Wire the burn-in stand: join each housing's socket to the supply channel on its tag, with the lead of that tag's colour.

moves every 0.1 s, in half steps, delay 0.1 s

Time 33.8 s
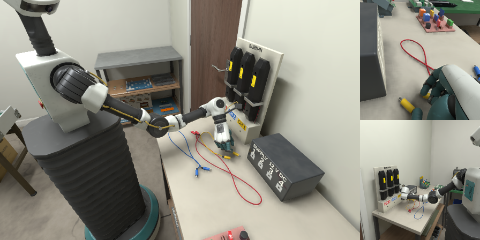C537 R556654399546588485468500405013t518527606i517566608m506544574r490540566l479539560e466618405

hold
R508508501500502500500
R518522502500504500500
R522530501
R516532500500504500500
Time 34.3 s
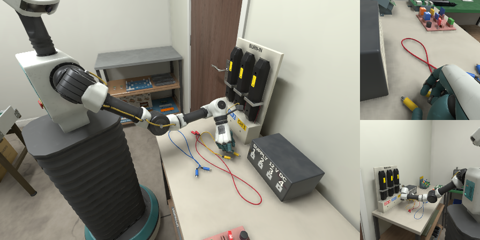C537 R558657399545588484467500406013t518527606i517566608m506544574r490540566l479539560e468615407

R510526499
R504518499
R498506498
R496500499
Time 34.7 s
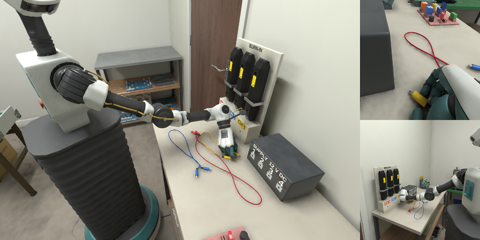C537 R561663398545588483465500406013t518527606i517566608m506544574r490540566l479539560e471609411

hold
hold
hold
hold
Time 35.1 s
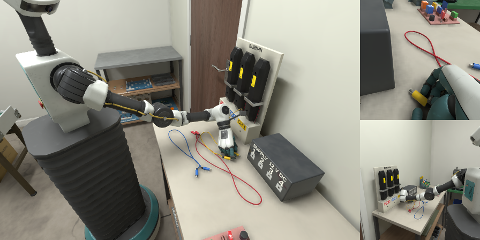C537 R561664398545588483466500406013t518527606i517566608m506544574r490540566l479539560e472609411

hold
R494494499
hold
hold
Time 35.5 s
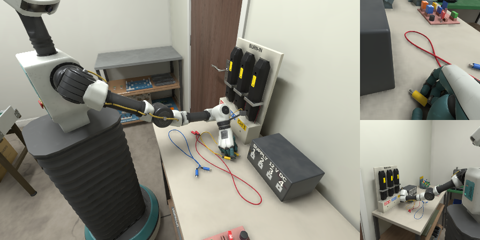C537 R561664398545588483466500406013t518527606i517566608m506544574r490540566l479539560e471610411

hold
hold
hold
hold
